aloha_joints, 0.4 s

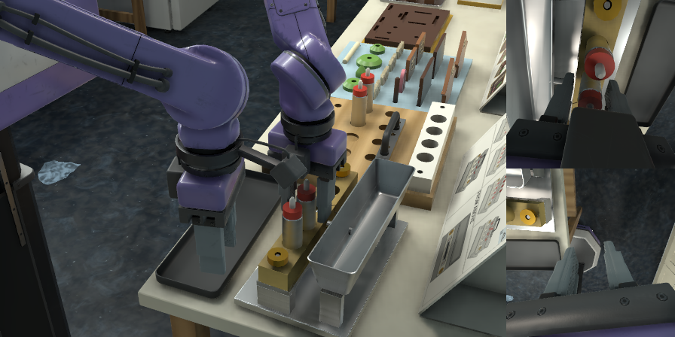R joints 132 10 38 91 121 69 6, 520 -77 196, 0 1 -100, 36 -93 -1, 37. L joints 131 8 25 96 131 52 120, 517 131 121, 0 0 -100, -99 -10 0, 44. Torso joints 817. Base. Camera 901 -550 724, -47 68 -57, 83 55 -3
[2.278, 0.137, 0.441, 1.668, 2.288, 0.909, 2.099, 0.47, 2.305, 0.177, 0.672, 1.583, 2.114, 1.205, 0.098, 0.39, 0.817, 0.000, 0.000, 0.000]

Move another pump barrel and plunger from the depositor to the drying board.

[2.286, 0.140, 0.443, 1.669, 2.288, 0.918, 2.094, 0.00, 2.305, 0.177, 0.672, 1.583, 2.114, 1.205, 0.098, 0.39, 0.817, 0.000, 0.000, 0.000]
